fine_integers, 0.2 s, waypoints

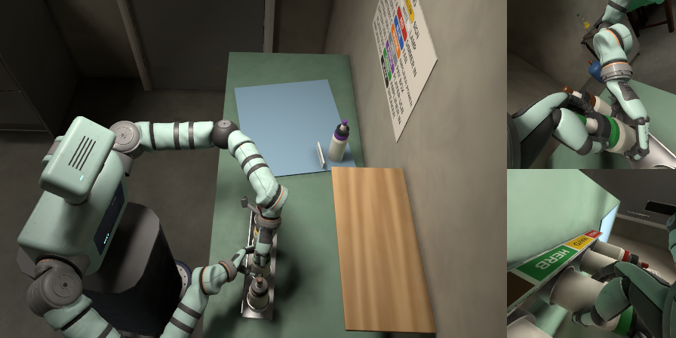R 554 10 95, 84 11 -53, -13 99 0, 50, tips 12 8 105, 17 71 105, 4 71 105. L 557 11 177, 0 1 -100, -7 100 1, 36, tips 14 -14 104, 20 -63 105, 5 -63 105. Base. Camera 621 -439 1306, -11 54 -83, 98 20 0
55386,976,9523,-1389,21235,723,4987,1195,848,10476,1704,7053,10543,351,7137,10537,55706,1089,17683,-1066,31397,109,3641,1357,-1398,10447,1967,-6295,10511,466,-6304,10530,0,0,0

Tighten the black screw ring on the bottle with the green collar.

55367,936,9540,-1384,21223,760,3514,1401,4312,9587,1638,4619,10119,396,5771,10223,55636,981,17670,5778,30923,96,2189,1428,-3729,9847,1834,-5067,10231,478,-5024,10148,1,0,-1
